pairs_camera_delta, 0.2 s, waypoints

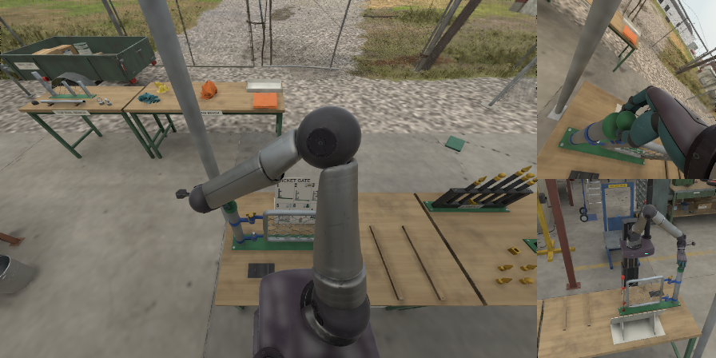R -155 87 715, 7 61 79, 16 -79 59, 22, tips 15 21 125, 24 57 126, 7 58 126, -10 43 56, -22 41 51. Base. Head 0 50. Camera 1814, 0 -64 -77

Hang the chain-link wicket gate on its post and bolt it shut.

position x=+0 y=+1 z=+2 grip=-15 thumb thumb_x=+2 thumb_y=+23 thumb_z=-6 index index_x=-3 index_y=-13 index_z=-5 middle middle_x=-1 middle_y=-10 middle_z=-4 ring ring_x=+0 ring_y=+0 ring_z=+0 little little_x=+0 little_y=+0 little_z=+0 | base forward=+0 left=+0 turn_left=+0.0 | head pan=+0.1 tilt=+0.1
